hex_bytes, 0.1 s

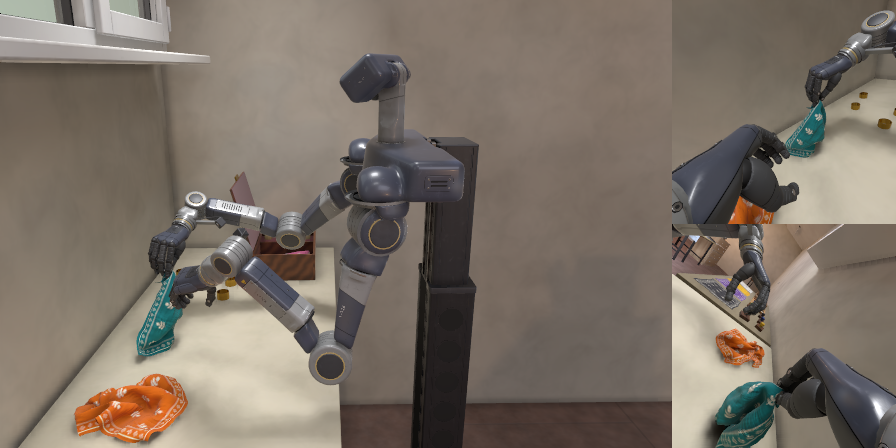R -467 544 1320, -20 90 -39, -15 -42 -90, 0, tips 14 43 124, 22 51 126, 6 45 123, -13 47 122, -28 49 109. L -330 535 1134, -5 89 45, 96 17 -23, 36, tips 15 -21 124, 21 -72 125, 4 -72 126, -13 -73 122, -28 -75 109. Base. Camera 1542, 0 29 96, 100 0 0

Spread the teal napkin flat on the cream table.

8368367377AF8197F6FEB800800800800800800800800800800800800800800800800800800800800800A0A800800800800800800800800800800800800800800800800800800
